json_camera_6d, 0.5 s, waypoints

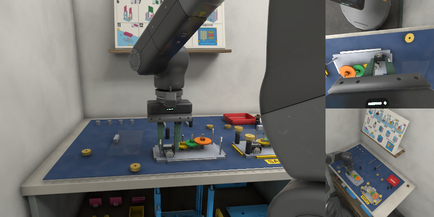R 16 99 540, 0 97 25, -100 3 -9, 30. Base. Camera 1074, 0 -97 -25
{"arm": {"position": [0.016, 0.099, 0.540], "rotation": [0.093, 0.249, -0.964, -0.996, 0.025, -0.089], "gripper": 0.030}, "base": [0.000, 0.000, 0.000]}

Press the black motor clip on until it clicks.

{"arm": {"position": [0.017, 0.094, 0.539], "rotation": [0.092, 0.250, -0.964, -0.996, 0.025, -0.089], "gripper": 0.020}, "base": [0.000, 0.000, 0.000]}
